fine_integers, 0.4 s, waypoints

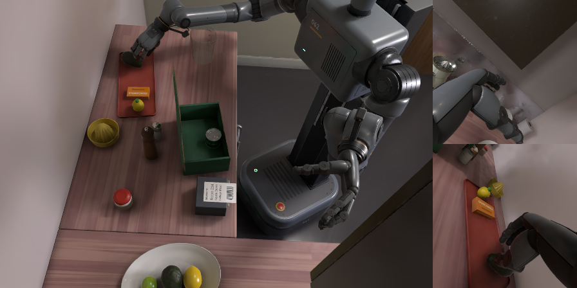R 547 -504 82, 30 -26 -92, 89 43 17, 27, tips 17 22 123, 25 63 124, 6 68 124, -14 64 121. L 503 399 452, 98 -13 -13, -13 -99 3, 96, tips 17 13 122, 29 -106 123, 6 -107 125, -18 -107 121. Base. Camera 866 572 1135, -30 -46 -84, -88 48 5
54721,-50401,8228,14870,22990,-758,2686,1670,2240,12324,2498,6316,12433,560,6835,12427,-1414,6440,12093,50334,39902,45222,22798,-1238,19984,9600,1685,1263,12196,2906,-10597,12349,560,-10689,12459,-1799,-10703,12099,0,0,0

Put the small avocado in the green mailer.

54842,-50440,8017,14878,23037,-764,1195,1689,3024,12341,2468,5509,12465,560,6034,12458,-1385,5629,12094,50449,39809,45196,22811,-1247,19973,9600,1683,1261,12197,2905,-10594,12350,560,-10686,12460,-1800,-10705,12098,11,0,1
